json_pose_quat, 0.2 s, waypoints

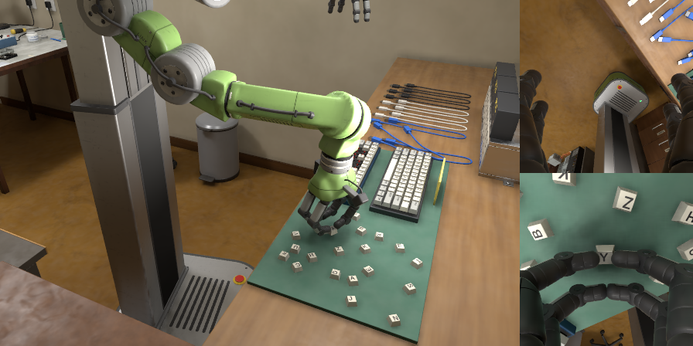R 429 -229 824, -3 4 -100, -74 -67 0, 10, tips 18 -13 130, 18 13 131, -18 6 129, -18 -6 129. L 424 476 1116, 0 0 -100, 56 -83 0, 126, tips 18 74 147, 18 -74 147, -18 -74 147, -18 74 147. Base. Camera 429 -938 1378, -17 84 -52, 98 20 0
{"right": {"position": [0.429, -0.229, 0.824], "rotation": [0.011, -0.915, 0.404, 0.024], "gripper": 0.010, "thumb": [0.018, -0.013, 0.130], "index": [0.018, 0.013, 0.131], "middle": [-0.018, 0.006, 0.129], "ring": [-0.018, -0.006, 0.129]}, "left": {"position": [0.424, 0.476, 1.116], "rotation": [0.000, 0.955, 0.296, 0.001], "gripper": 0.126, "thumb": [0.018, 0.074, 0.147], "index": [0.018, -0.074, 0.147], "middle": [-0.018, -0.074, 0.147], "ring": [-0.018, 0.074, 0.147]}, "base": [0.000, 0.000, 0.000]}

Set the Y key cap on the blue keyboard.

{"right": {"position": [0.433, -0.200, 0.835], "rotation": [0.010, -0.931, 0.365, 0.025], "gripper": 0.000, "thumb": [0.018, -0.010, 0.129], "index": [0.018, 0.008, 0.128], "middle": [-0.018, 0.004, 0.128], "ring": [-0.018, -0.004, 0.128]}}
